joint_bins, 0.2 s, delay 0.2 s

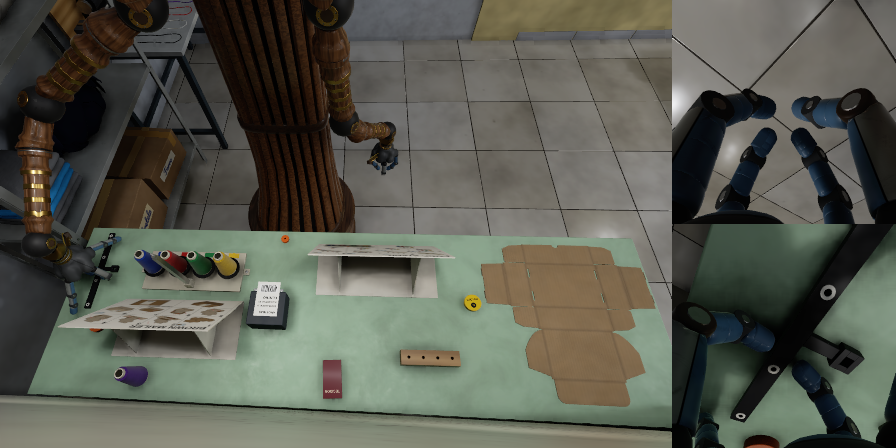R joints 75 65 -112 70 72 -62 -72, 585 -630 762, 0 0 -100, 23 97 0, 31, tips 0 -26 163, 146 0 157, 0 25 163, -141 0 162. L joints 90 0 51 50 0 -50 -51, -178 441 426, 0 0 -100, 0 -100 0, 30, tips 0 24 178, 25 0 179, 0 -25 179, -25 0 179. Torso joints 475. Base. Camera 973 334 1975, -46 -7 -89, -6 100 -5

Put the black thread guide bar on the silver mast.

128 128 128 128 128 128 128 28 128 130 128 128 128 128 128 126 128 128 128 128 128 128 128 128 128 128 128 39 128 128 128 128 128 128 128 128 128 128 128 128 128 128 128 128
